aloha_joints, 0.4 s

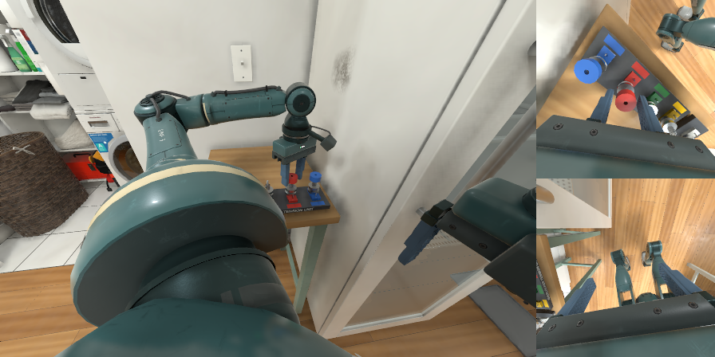R joints 111 5 -77 105 -66 98 -76, 283 56 167, 0 0 -100, 0 -100 0, 110. L joints 48 101 -37 123 102 -96 -52, 303 422 81, 0 0 -100, -98 -20 0, 42. Torso joints 255. Base. Head 65 36. Camera 67 79 379, 34 73 -59, 90 -43 0
[0.843, 1.755, -0.643, 2.140, 1.788, -1.676, -0.914, 0.38, 1.934, 0.081, -1.342, 1.831, -1.150, 1.712, -1.319, 1.00, 0.255, 0.000, 0.000, 0.000, 1.130, 0.630]

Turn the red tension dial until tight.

[0.803, 1.757, -0.606, 2.136, 1.793, -1.676, -0.003, 0.38, 1.934, 0.081, -1.341, 1.830, -1.150, 1.713, -1.320, 1.00, 0.255, 0.000, 0.000, 0.000, 1.129, 0.630]
